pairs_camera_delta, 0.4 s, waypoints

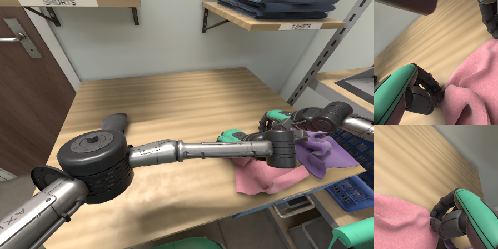R 305 32 557, -5 65 76, -24 -75 62, 0, tips 15 44 122, 20 59 125, 4 60 125, -13 54 121, -27 55 109. L 150 95 491, -5 65 75, 35 72 -60, 0, tips 16 -44 122, 20 -58 125, 4 -55 124, -12 -52 122, -27 -55 109. Base. Head -12 36. Camera 1232, 4 -68 -73

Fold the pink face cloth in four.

R: position x=+0 y=-11 z=-14 rotation rx=+1.1 ry=-0.3 rz=+0.4 grip=-1 thumb thumb_x=+4 thumb_y=+24 thumb_z=-12 index index_x=+0 index_y=-17 index_z=-7 middle middle_x=+0 middle_y=-9 middle_z=-4 ring ring_x=+0 ring_y=+0 ring_z=+0 little little_x=+0 little_y=+1 little_z=+0 | L: position x=-3 y=-16 z=-12 rotation rx=+1.4 ry=+2.1 rz=+3.0 thumb thumb_x=+3 thumb_y=-25 thumb_z=-13 index index_x=-1 index_y=+19 index_z=-8 middle middle_x=+0 middle_y=+7 middle_z=-2 ring ring_x=+0 ring_y=+1 ring_z=+0 little little_x=+0 little_y=+0 little_z=+0 | base forward=+0 left=+0 turn_left=+0.0
